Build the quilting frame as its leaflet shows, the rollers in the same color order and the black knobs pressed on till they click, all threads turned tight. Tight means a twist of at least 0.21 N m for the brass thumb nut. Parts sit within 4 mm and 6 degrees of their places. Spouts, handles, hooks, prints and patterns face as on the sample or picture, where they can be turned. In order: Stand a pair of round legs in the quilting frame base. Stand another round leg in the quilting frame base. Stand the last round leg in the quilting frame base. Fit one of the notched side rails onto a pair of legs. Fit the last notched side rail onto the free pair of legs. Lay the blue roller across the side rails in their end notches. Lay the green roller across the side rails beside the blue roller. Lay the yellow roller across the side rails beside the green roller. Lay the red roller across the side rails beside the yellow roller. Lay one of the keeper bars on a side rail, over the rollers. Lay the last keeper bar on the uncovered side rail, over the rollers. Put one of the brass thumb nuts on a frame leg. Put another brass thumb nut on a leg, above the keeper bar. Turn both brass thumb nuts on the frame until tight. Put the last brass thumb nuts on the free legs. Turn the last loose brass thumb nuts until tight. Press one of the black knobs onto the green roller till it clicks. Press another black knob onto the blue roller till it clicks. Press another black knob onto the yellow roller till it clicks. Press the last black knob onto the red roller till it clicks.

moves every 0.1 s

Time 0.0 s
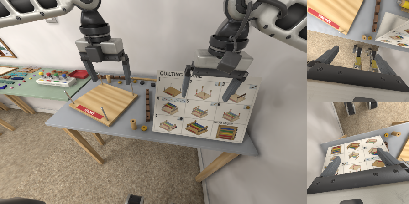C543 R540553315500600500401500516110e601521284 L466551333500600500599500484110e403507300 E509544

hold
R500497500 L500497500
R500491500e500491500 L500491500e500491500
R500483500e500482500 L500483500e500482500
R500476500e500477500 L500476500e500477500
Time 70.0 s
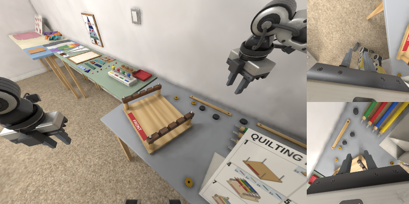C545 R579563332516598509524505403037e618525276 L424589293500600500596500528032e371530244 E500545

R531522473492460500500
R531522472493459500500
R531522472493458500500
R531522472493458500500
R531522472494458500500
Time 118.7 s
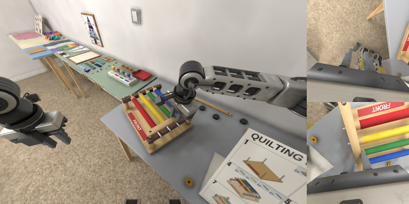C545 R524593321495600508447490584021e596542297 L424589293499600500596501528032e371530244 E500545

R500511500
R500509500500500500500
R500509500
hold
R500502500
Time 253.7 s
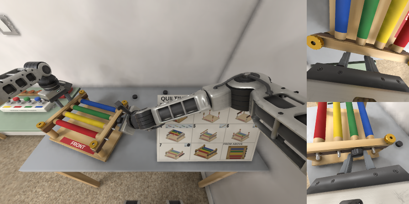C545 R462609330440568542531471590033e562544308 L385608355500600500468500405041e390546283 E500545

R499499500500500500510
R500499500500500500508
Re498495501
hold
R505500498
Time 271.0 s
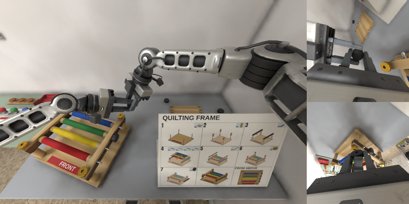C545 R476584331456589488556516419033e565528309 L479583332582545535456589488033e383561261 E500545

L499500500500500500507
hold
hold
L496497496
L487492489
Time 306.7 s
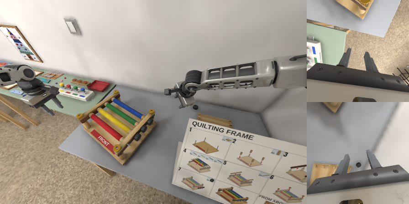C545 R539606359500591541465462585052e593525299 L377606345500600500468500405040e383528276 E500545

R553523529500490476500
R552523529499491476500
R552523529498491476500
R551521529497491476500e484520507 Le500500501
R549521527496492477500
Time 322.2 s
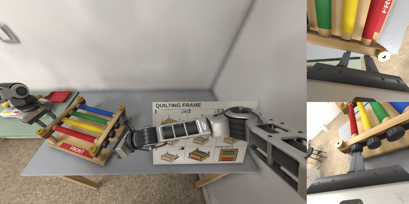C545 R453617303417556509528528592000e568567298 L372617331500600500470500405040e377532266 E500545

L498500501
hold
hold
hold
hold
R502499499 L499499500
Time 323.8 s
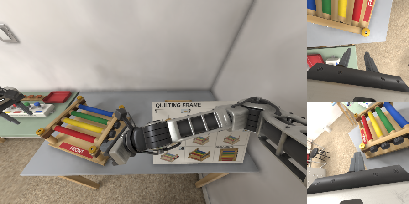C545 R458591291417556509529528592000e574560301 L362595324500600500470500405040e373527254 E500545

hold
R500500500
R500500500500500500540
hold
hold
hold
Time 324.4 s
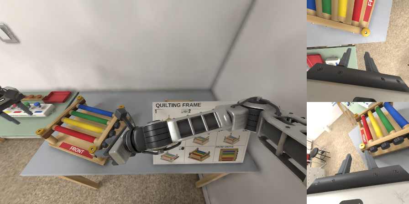C545 R458591291417555509528528592040e574560300 L362595324500600500470500405040e373527254 E500545

hold
hold
hold
hold
hold
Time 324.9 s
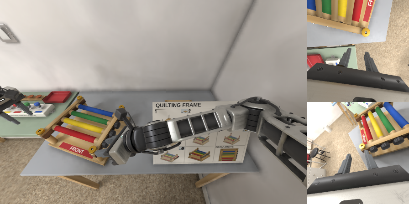C545 R458591291417555509528528592040e574560300 L362595324500600500470500405040e373527254 E500545

hold
hold
hold
hold
hold
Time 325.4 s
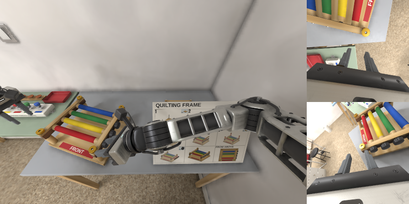C545 R458591291417555509528528592040e574560300 L362595324500600500470500405040e373527254 E500545

done
